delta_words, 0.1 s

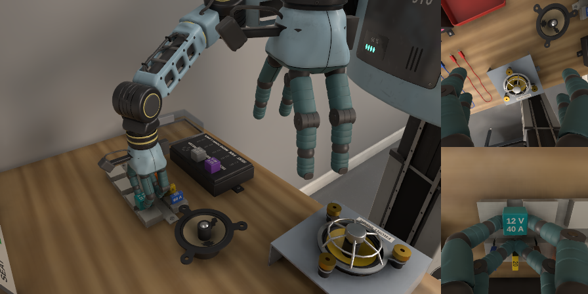R -151 448 529, 0 100 0, -62 0 79, 22, tips 19 -18 130, 19 20 131, -19 5 130, -19 -5 130. L 86 172 316, 0 100 0, -24 0 97, 112, tips 19 66 131, 19 -66 131, -19 -66 131, -19 66 131. Base. Camera 1328, 0 52 85, 100 -1 0

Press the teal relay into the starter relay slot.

R up 1 close 16t500536477i500450458m500457454r500543454 L right 0 B500500500
